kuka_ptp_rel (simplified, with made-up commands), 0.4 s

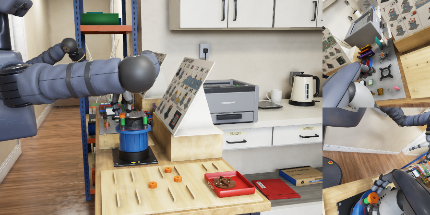R joints 99 49 -93 108 129 -68 -56, 423 -106 193, -1 4 -100, -33 94 4, 30, tips 15 24 124, 24 69 125, 6 70 125, -10 40 66, -21 39 60. L joints 66 71 -41 126 70 -91 47, 471 304 240, 0 0 -100, -100 0 0, 96, tips 15 12 123, 21 -106 124, 4 -106 125, -13 -107 122, -28 -104 102. Torso joints 635. Base. Camera -62 -1149 446, 52 83 -20, 85 -53 -1

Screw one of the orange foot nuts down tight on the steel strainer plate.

R: PTP_REL {A1 -2.49, A2 -15.89, A3 1.80, A4 -15.19, A5 4.31, A6 -29.53, A7 -39.24}
L: PTP_REL {A1 -0.32, A2 0.08, A3 -0.15, A4 0.30, A5 -0.31, A6 0.27, A7 0.25}
SET_torso({t1 2.9})
